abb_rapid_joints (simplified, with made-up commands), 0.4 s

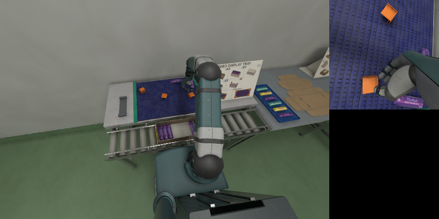R joints 10 54 68 58 -69, 642 -127 935, -30 -52 -80, 42 68 -60, 17, tips 15 31 124, 21 63 125, 5 63 125. Torso joints 670. Base. Head -7 56. Camera 11 164 1610, 56 -7 -83, -12 -99 0
MoveAbsJ [9.8,53.9,67.7,57.6,-68.8], v10, fine, tool0;
g_MoveTo 17.3;
Set_thumb [15.1,30.5,123.9];
Set_index [21.0,62.6,124.8];
Set_middle [4.5,63.0,125.1];
Set_torso [670.4];
Set_base [0.0,0.0,0.0];
Set_head [-6.9,55.9];

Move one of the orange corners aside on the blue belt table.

MoveAbsJ [9.8,55.3,66.1,58.8,-67.9], v20, fine, tool0;
g_MoveTo 17.5;
Set_thumb [15.1,30.4,124.0];
Set_index [21.0,62.7,124.8];
Set_middle [4.6,62.5,125.1];
